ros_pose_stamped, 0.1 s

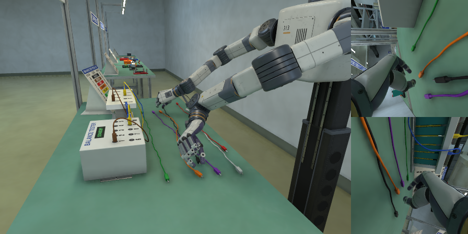R 560 -523 47, 18 -75 -64, 97 24 0, 11, tips 15 28 125, 15 65 126, 6 44 74, -10 40 66, -21 39 59. L 560 157 47, -22 69 -69, -95 -30 0, 11, tips 15 -28 124, 15 -65 125, 6 -43 74, -10 -40 66, -21 -39 60. Camera 781 760 421, -22 -92 -33, -97 24 0
right_pose: {position: {x: 0.5595, y: -0.5233, z: 0.0469}, orientation: {x: 0.560, y: 0.712, z: -0.261, w: 0.334}}
right_gripper: {position: 0.0111}
right_thumb: {thumb_x: 0.0148, thumb_y: 0.0284, thumb_z: 0.1245}
right_index: {index_x: 0.0149, index_y: 0.0653, index_z: 0.1256}
right_middle: {middle_x: 0.0062, middle_y: 0.0438, middle_z: 0.0745}
right_ring: {ring_x: -0.0096, ring_y: 0.0399, ring_z: 0.0661}
right_little: {little_x: -0.0210, little_y: 0.0386, little_z: 0.0594}
left_pose: {position: {x: 0.5602, y: 0.1574, z: 0.0467}, orientation: {x: -0.742, y: 0.544, z: 0.316, w: 0.230}}
left_gripper: {position: 0.0110}
left_thumb: {thumb_x: 0.0152, thumb_y: -0.0284, thumb_z: 0.1242}
left_index: {index_x: 0.0150, index_y: -0.0653, index_z: 0.1249}
left_middle: {middle_x: 0.0065, middle_y: -0.0434, middle_z: 0.0743}
left_ring: {ring_x: -0.0097, ring_y: -0.0401, ring_z: 0.0660}
left_little: {little_x: -0.0210, little_y: -0.0391, little_z: 0.0599}

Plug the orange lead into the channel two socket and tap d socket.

right_pose: {position: {x: 0.5590, y: -0.5225, z: 0.0434}, orientation: {x: 0.559, y: 0.715, z: -0.259, w: 0.331}}
right_gripper: {position: 0.0112}
right_thumb: {thumb_x: 0.0147, thumb_y: 0.0279, thumb_z: 0.1248}
right_index: {index_x: 0.0146, index_y: 0.0650, index_z: 0.1255}
right_middle: {middle_x: 0.0062, middle_y: 0.0439, middle_z: 0.0747}
right_ring: {ring_x: -0.0097, ring_y: 0.0399, ring_z: 0.0659}
right_little: {little_x: -0.0207, little_y: 0.0386, little_z: 0.0595}
left_pose: {position: {x: 0.5603, y: 0.1571, z: 0.0430}, orientation: {x: -0.743, y: 0.544, z: 0.316, w: 0.230}}
left_gripper: {position: 0.0113}
left_thumb: {thumb_x: 0.0152, thumb_y: -0.0282, thumb_z: 0.1243}
left_index: {index_x: 0.0150, index_y: -0.0655, index_z: 0.1251}
left_middle: {middle_x: 0.0064, middle_y: -0.0435, middle_z: 0.0747}
left_ring: {ring_x: -0.0098, ring_y: -0.0403, ring_z: 0.0656}
left_little: {little_x: -0.0216, little_y: -0.0392, little_z: 0.0594}
